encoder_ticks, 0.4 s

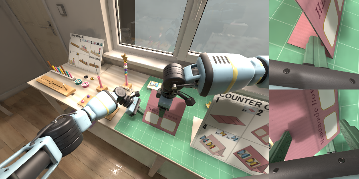R joints 128 40 -109 113 -97 78 -163, 490 -190 903, 16 -10 -98, -82 54 -18, 92. L joints 88 -4 -75 35 118 -71 85, 531 -116 778, -34 -75 -56, -91 41 -1, 0. Torso joints 406. Base. Camera 194 -9 1316, 72 -8 -69, -11 -99 0
3504,2498,804,3330,944,2939,192,92,3047,2007,1200,2444,3389,1245,3019,0,406,0,0,2048

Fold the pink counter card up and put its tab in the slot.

3433,2500,795,3230,944,2882,104,92,3045,2001,1193,2431,3380,1247,3018,0,405,0,0,2048
